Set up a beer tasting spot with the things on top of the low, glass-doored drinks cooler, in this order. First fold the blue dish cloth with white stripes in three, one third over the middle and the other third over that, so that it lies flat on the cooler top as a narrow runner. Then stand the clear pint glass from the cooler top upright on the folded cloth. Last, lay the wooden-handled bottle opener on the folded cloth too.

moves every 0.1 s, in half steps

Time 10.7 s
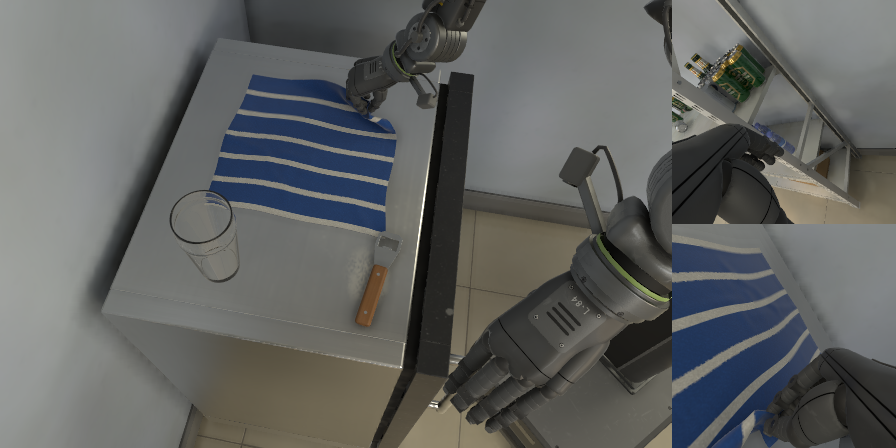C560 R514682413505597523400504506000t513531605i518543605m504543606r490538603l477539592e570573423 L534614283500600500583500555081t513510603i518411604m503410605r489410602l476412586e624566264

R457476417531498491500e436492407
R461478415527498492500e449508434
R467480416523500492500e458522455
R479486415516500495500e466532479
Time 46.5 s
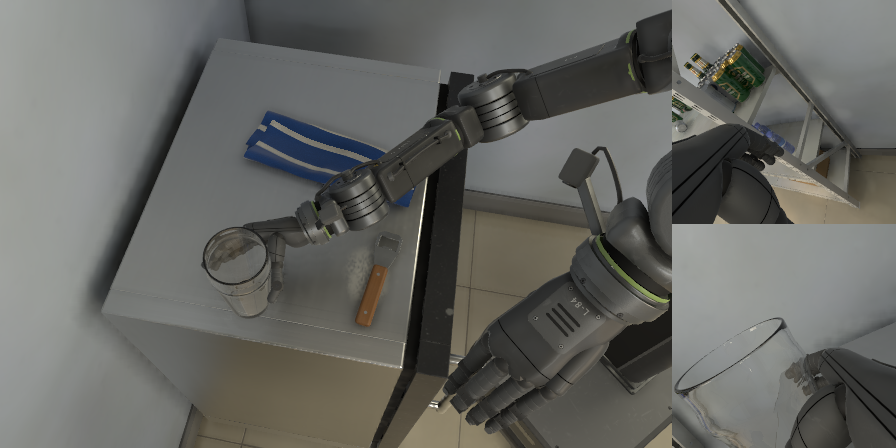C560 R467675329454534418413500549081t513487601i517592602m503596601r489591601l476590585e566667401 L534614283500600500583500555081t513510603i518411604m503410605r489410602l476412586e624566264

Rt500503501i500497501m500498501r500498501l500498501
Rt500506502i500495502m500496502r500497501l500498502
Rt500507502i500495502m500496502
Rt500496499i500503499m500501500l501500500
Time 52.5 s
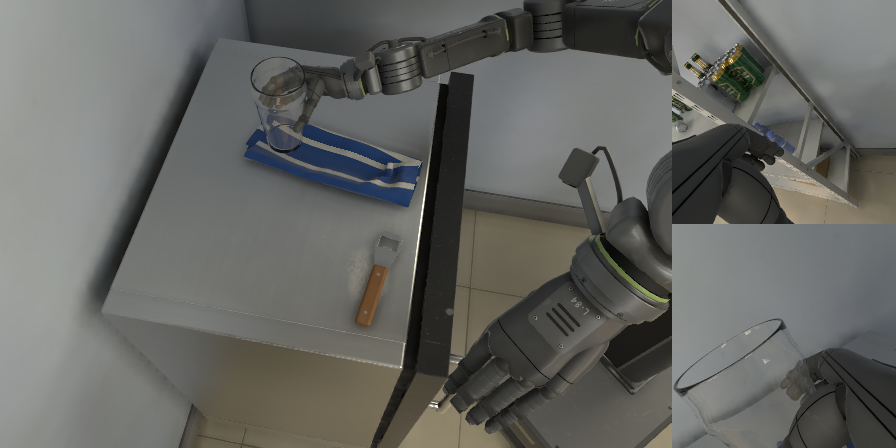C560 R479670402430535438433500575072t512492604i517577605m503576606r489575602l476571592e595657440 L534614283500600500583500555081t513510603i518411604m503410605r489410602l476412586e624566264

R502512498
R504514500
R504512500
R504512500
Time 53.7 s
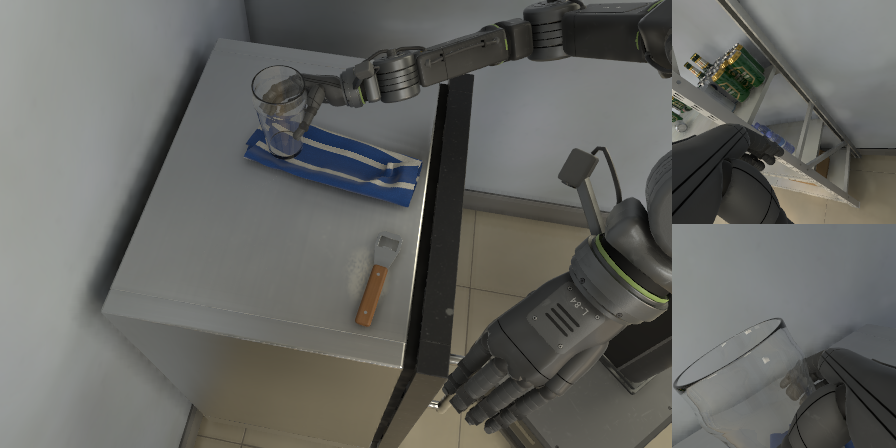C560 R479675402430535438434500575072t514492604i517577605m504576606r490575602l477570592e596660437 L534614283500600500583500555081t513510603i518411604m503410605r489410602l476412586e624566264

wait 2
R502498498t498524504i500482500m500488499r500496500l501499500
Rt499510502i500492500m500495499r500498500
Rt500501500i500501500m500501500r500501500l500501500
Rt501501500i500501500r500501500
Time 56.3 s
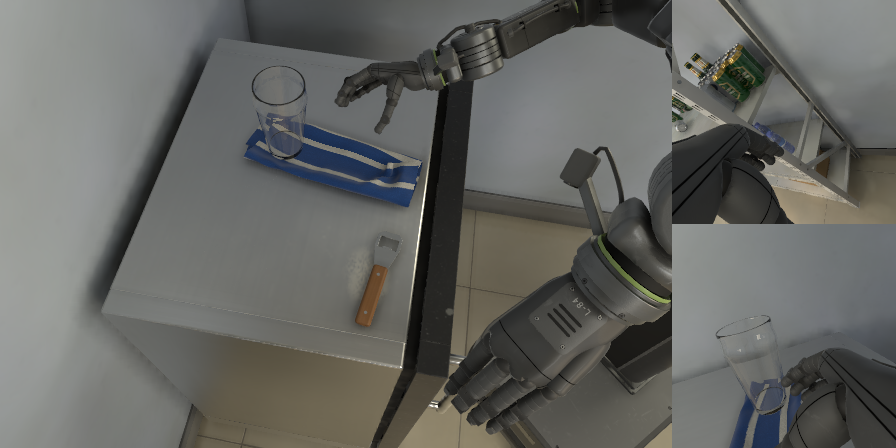C560 R513670398444558441425495566066t513498605i517578605m503577605r489578602l476580590e620650448 L535614283500600500583500555081t513510603i518411604m503410605r489410602l476412586e624566264

R533504357538476471500t500500499i500490500m500495500r500495500l500491502e376464510
R512506349538476471500t500505500i500495500m500495500r500495500l501492501e321442498
R500506344536478473500t500511500i500497500e280404481
R495504366534480475500t500504501i500498500m500499500e281364465
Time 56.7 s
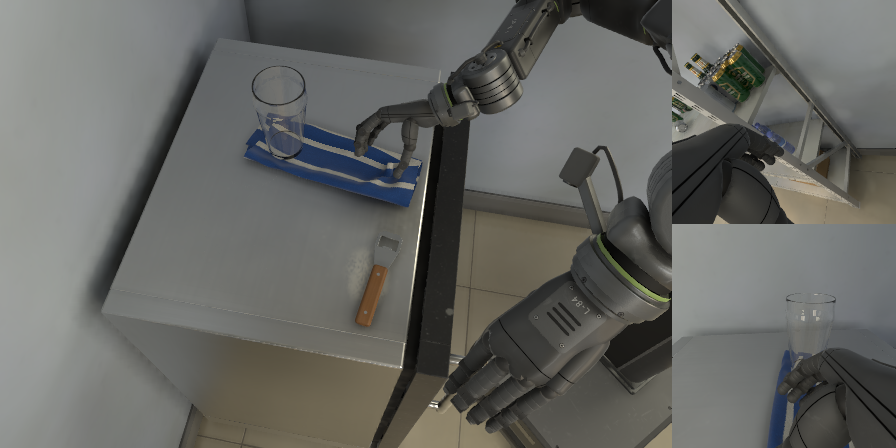C560 R518672375461576448417495555054t513503605i517569605m503569605r489570602l477570592e596643448 L535614283500600500583500555081t513510603i518411604m503410605r489410602l476412586e624566264

R491498406531488482500t500511500i500493499m500496499e299300448
R492496430525490486500t500501500i501500500m500499500e327270423
R493498440521492488500i500501500m500500501e357292397
R494502422521490484500t500501500m500501501
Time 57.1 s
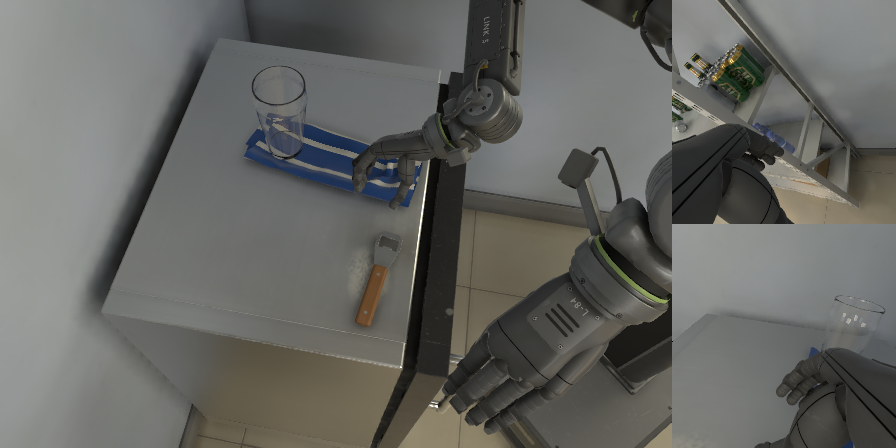C560 R516673362471586459413494549046t513508605i518567605m503567605r489569602l477570592e568612438 L534614283500600500583500555081t513510603i518411604m503410605r489410602l476412586e624566264

R491506386524484480500m500501500
R487506365528482478500i500501500
R487508357530482476500
R491506366528482478500
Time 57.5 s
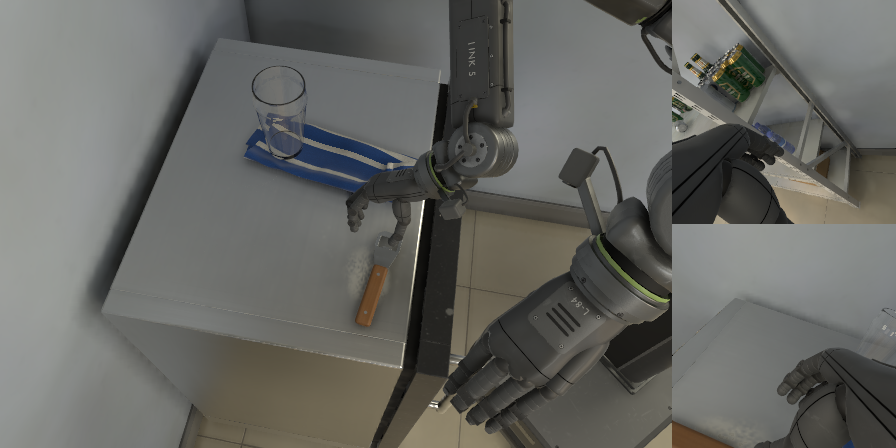C560 R515674345483594470409497541045t513510605i518568605m503568605r489569602l477570592e551593410 L534614283500600500583500555081t513510603i518411604m503410605r489410602l476412586e624566264

R495504392523486482500
R500500424515490489500
R501498458509494493500
hold
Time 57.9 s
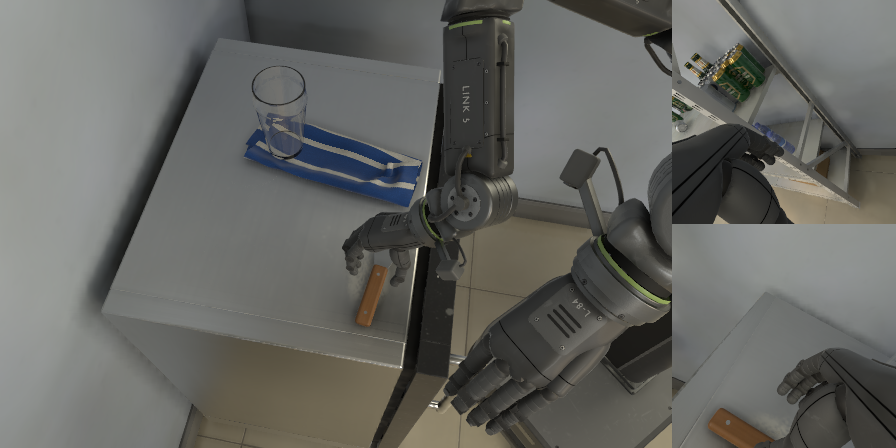C560 R515675331492598479406500535045t513510605i518568605m503568605r489569602l477570592e547588392 L535614283500600500583500555081t513510603i518411604m503410605r489410602l476412586e624566264

R502498494
hold
hold
R504512504
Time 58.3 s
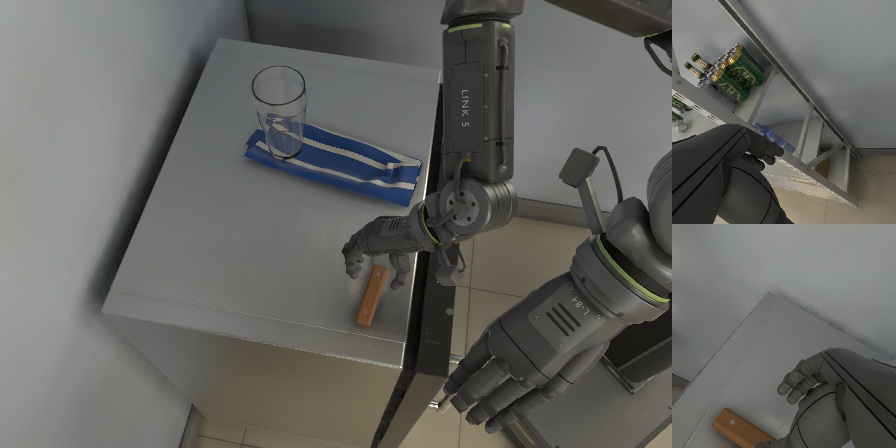C560 R515675330493598480406500535045t513510605i518568605m503568605r489569602l477570592e547588391 L535614283500600500583500555081t513510603i518411604m503410605r489410602l476412586e624566264

R507526508
R509544513
R509554515500498502500
R509556513
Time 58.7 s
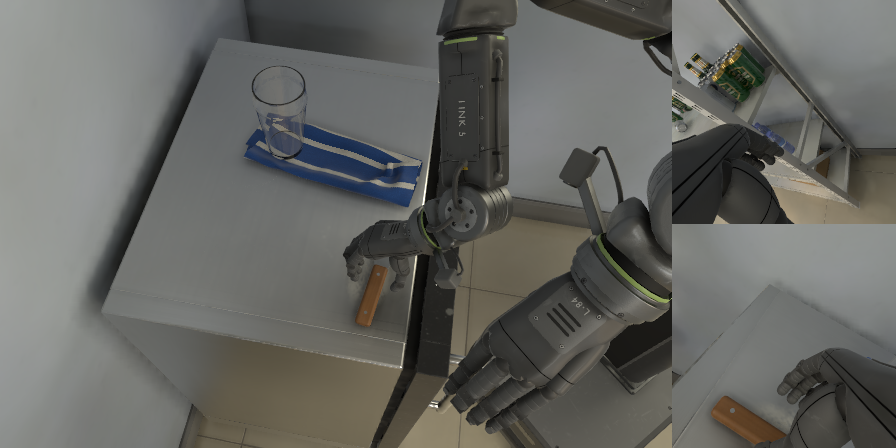C560 R515682332493598480406500534045t513510605i518568605m503568605r489569602l477570592e546591391 L535614283500600500583500555081t513510603i518411604m503410605r489410602l476412586e624566264

R507550508
R504542504500500500500
R504536502e492516479
R504524500
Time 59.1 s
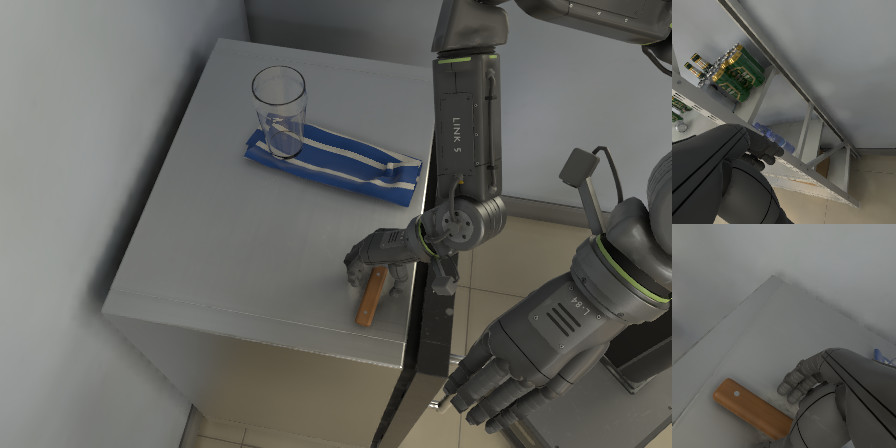C560 R516689332493598480406500534045t513510605i518568605m503568605r489569602l477570592e545595389 L535614283500600500583500555081t513510603i518411604m503410605r489410602l476412586e624566264

hold
R502504500
Rt500502499i500497500m500497500r500497500l500497500
Rt500508499i500492500m500492500r500492500l500491500
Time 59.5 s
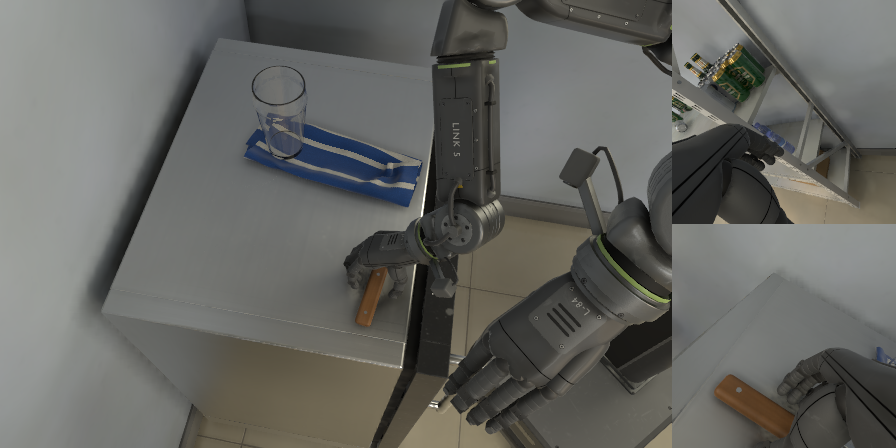C560 R516690333493598480406500534043t513511605i518567605m503567605r489568602l477568592e544596387 L535614283500600500583500555081t513510603i518411604m503410605r489410602l476412586e624566264

Rt500511499i500488500m500488500r500488500l500488500
Rt500511500i500488500m500488500r500488500l500488500
Rt500510500i500489500m500489500r500489500l500495500
Rt500508500i500495500m500495500r500495500l500495500
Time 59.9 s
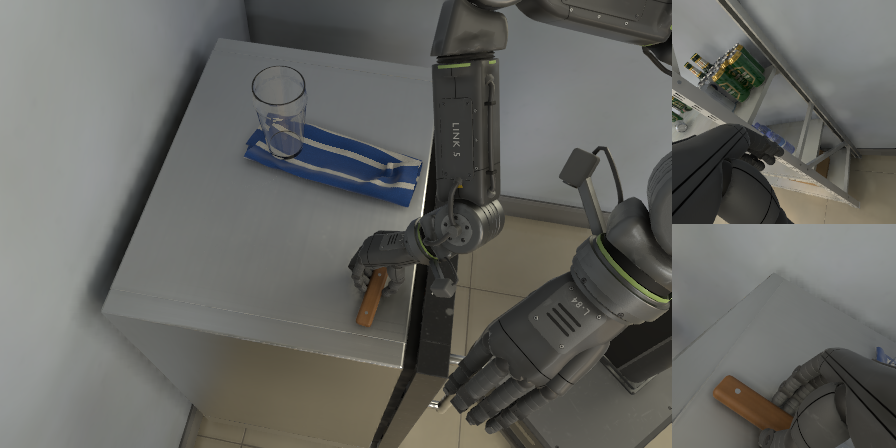C560 R516690332493598480406500534021t513521605i518555606m503554606r489554603l477556592e544596387 L535614283500600500583500555081t513510603i518411604m503410605r489410602l476412586e624566264

Rt500501499i500499499m500500499r500495500l500495500
Rt501511497i500495498m500499499r500498499
Rt501519494i500491497m500496498r500497499
Rt501522493i499489497m500495498
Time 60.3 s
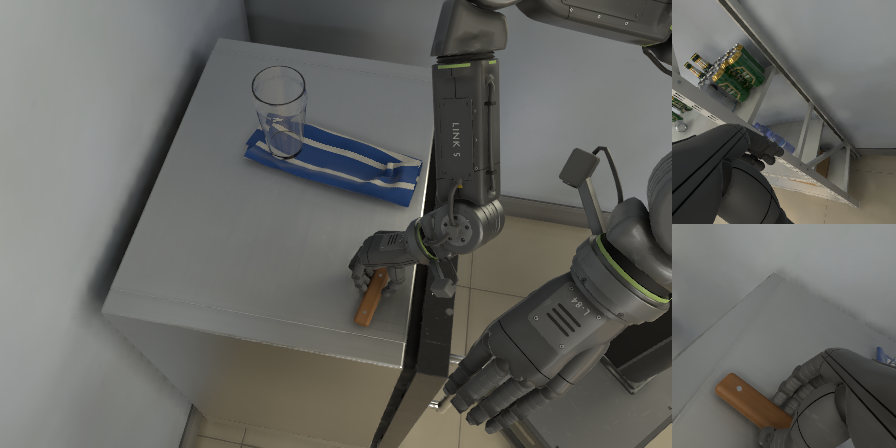C560 R516690332493598480406500534019t514522604i518555605m503554605r489553602l477552592e544596387 L535614283500600500583500555081t513510603i518411604m503410605r489410602l476412586e624566264

Rt501522493i499487496m500493498l500499500
Rl500498500
hold
Rr501497499
hold
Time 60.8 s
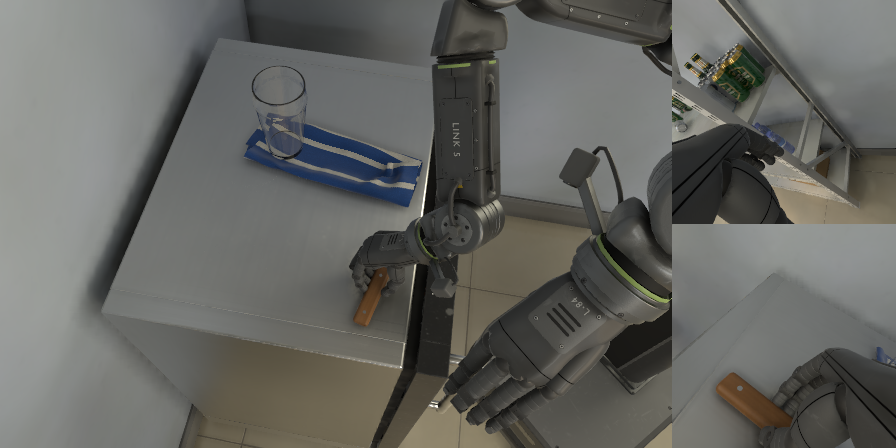C560 R516690332493598480406500534019t514522604i517554605m503553605r490553602l477550592e544596387 L535614283500600500583500555081t513510603i518411604m503410605r489410602l476412586e624566264

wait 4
Rt500522492m501494498r500498499
hold
hold
R504484498
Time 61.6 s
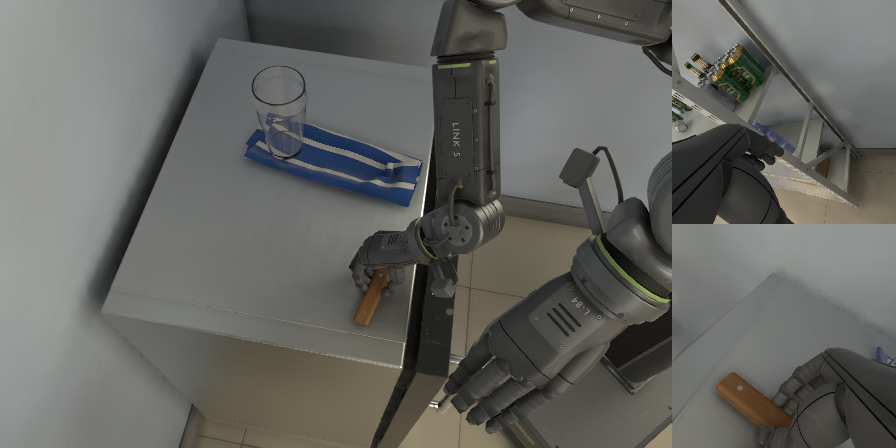C560 R516690332493598480406500534019t514523604i517554605m504554605r490553602l477550592e544596387 L535614283500600500583500555081t513510603i518411604m503410605r489410602l476412586e624566264

R502464500
R502434502500498500500
R503412508500494500500
R504412522500482500500
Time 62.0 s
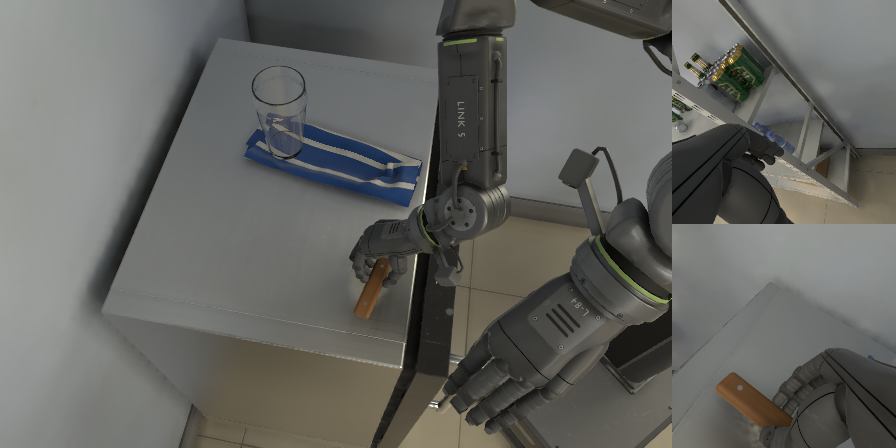C560 R515681333493598480405500533018t514523604i517554605m504554605r490553602l477550592e546591391 L535614283500600500583500555081t513510603i518411604m503410605r489410602l476412586e624566264

R505426536500470500500t499521492r500499500
R504452550500460500500
R504472556500454500500e540496601
R505488558500452500500
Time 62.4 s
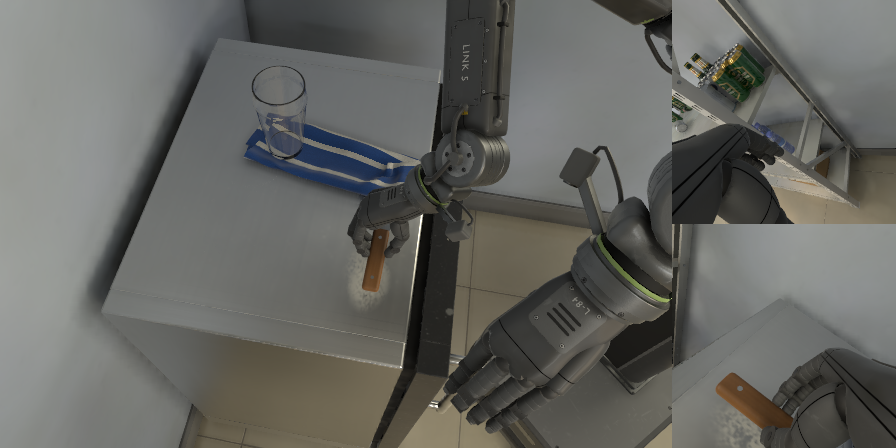C560 R516673341498598479401500513019t513523604i517554605m504554605r489554602l477550592e551587406 L535614283500600500583500555081t513510603i518411604m503410605r489410602l476412586e624566264

R507494560500450500500t499521493r500497499
R507498560500450500500
R507498560500450500500
R507500558500450500500e550510570
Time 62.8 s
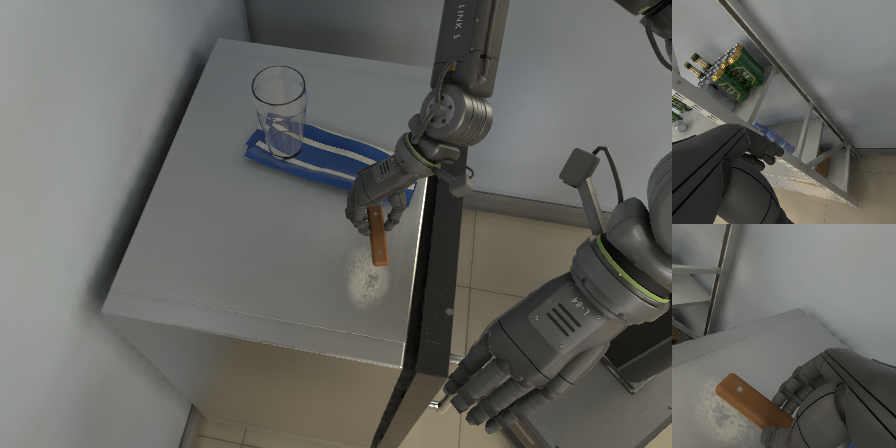C560 R516673349503598479401500489019t513523604i517554605m504554605r489553602l477550592e559589421 L535614283500600500583500555081t513510603i518411604m503410605r489410602l476412586e624566264

R507500558500450500500e546490551
R507500558500450500500e540464527
R505498560500450502500e530442500
R503496560500450502500
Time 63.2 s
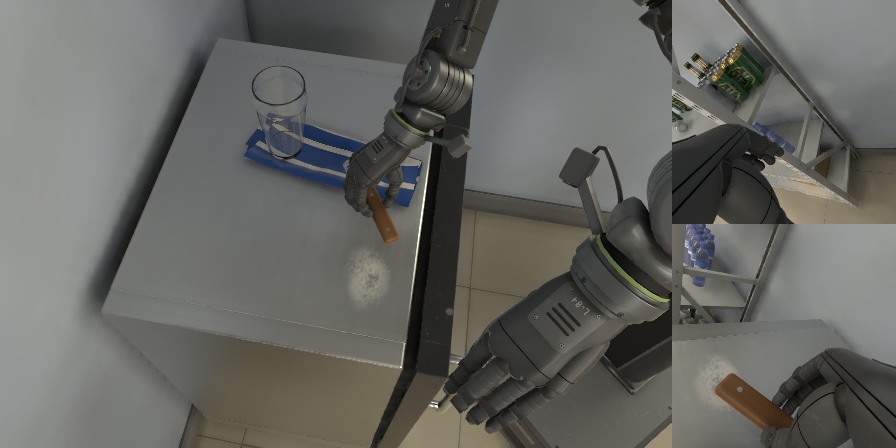C560 R516674359509598481409500459019t512523604i517554605m504554605r489553602l477550592e565586428 L535614283500600500583500555081t513510603i518411604m503410605r489410602l476412586e624566264

R503496562500452502500
R503496562500452500500
R503496562500452500500
R505496562500450500500
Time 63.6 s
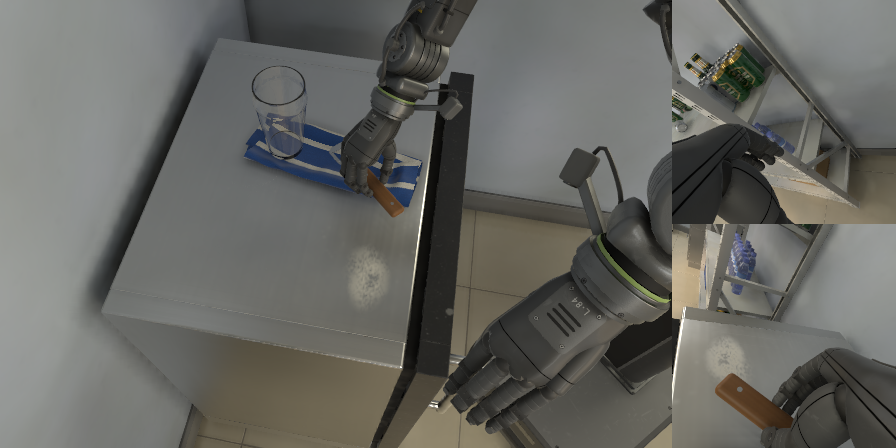C560 R516674369513598484422500437019t512523604i517554605m504554605r489553602l477550592e566574419 L535614283500600500583500555081t513510603i518411604m503410605r489410602l476412586e624566264

R505496560500450500500
R507496560500450500500
R507498560500450500500
R507502562500450500500
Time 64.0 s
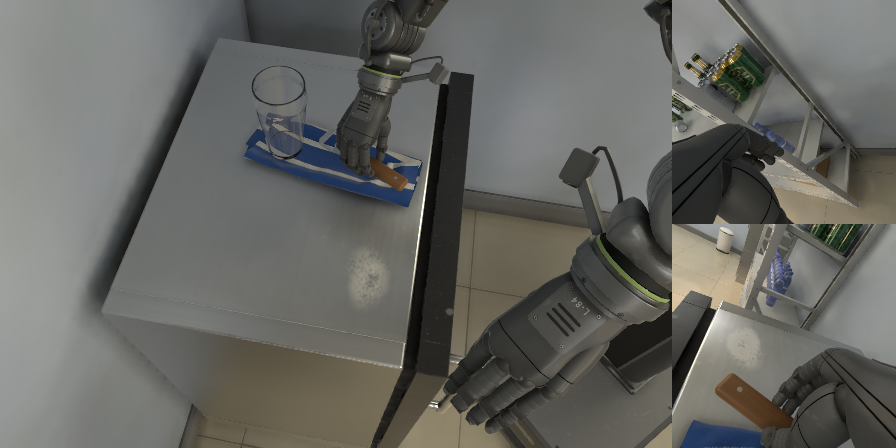C560 R516673378516598487442499419019t512523604i517554605m504554605r489553602l477550592e564571413 L535614283500600500583500555081t513510603i518411604m503410605r489410602l476412586e624566264

R507510560502452500500
R508528548502460498500
R507544534502472498500
R506552520500484500500
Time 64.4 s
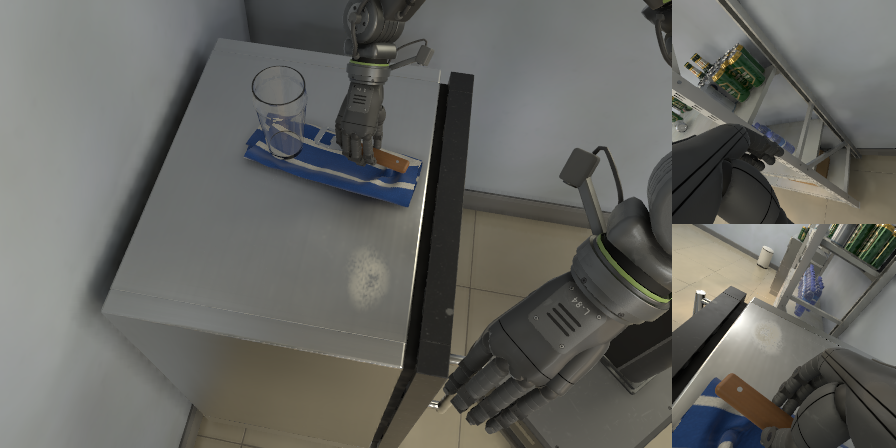C560 R517678386519598492460500408019t512523604i517554605m504554605r489553602l477550592e561576413 L535614283500600500583500555081t513510603i518411604m503410605r489410602l476412586e624566264

R503548510500492500500
R502534504
R504518500t501521493m500493497r501497499
hold
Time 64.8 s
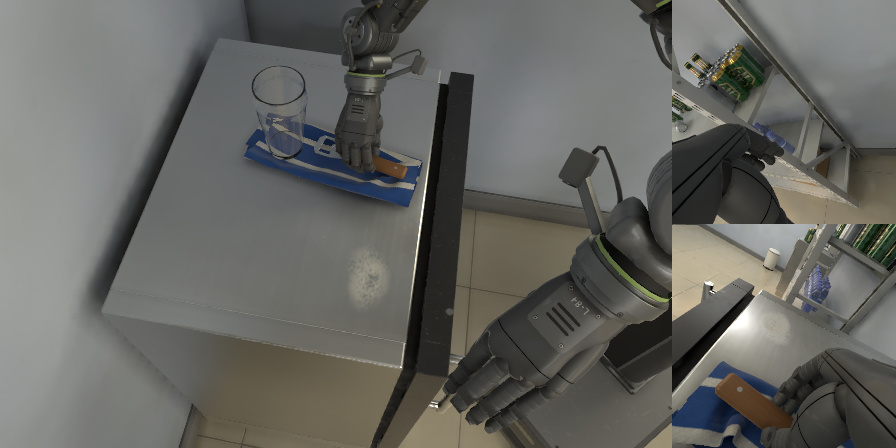C560 R517683387520598492462500407019t512523604i517554605m503554605r489553602l477550592e558581415 L535614283500600500583500555081t513510603i518411604m503410605r489410602l476412586e624566264

hold
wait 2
R502500502
R504504504
R504508506
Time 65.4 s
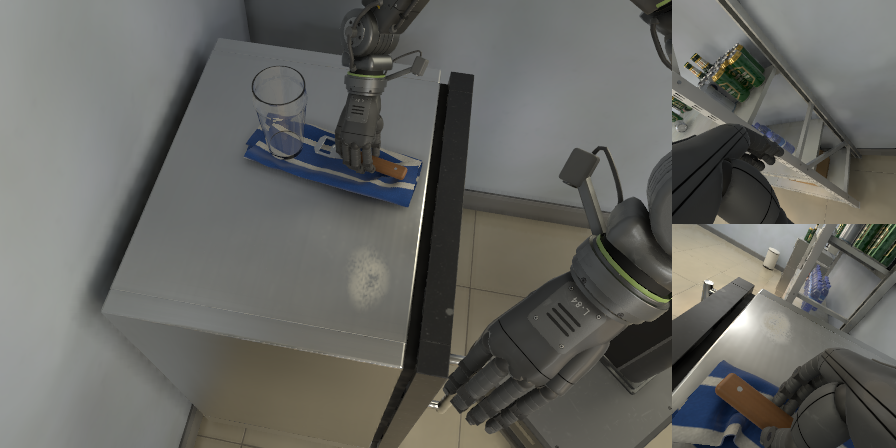C560 R517684387520598492462500408019t513522604i517554605m503554605r490553602l477550592e558582415 L535614283500600500583500555081t513510603i518411604m503410605r489410602l476412586e624566264

R504510506
R504512506
R504512504
R504512502
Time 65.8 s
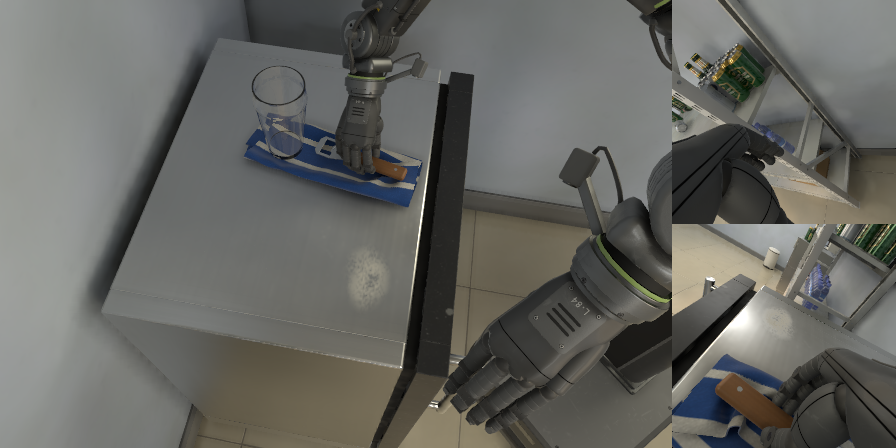C560 R517686388520598492462500408019t513522604i517554605m503554605r490553602l477550592e558584416 L535614283500600500583500555081t513510603i518411604m503410605r489410602l476412586e624566264

R504512500
R504514500
R504514500
R504514500
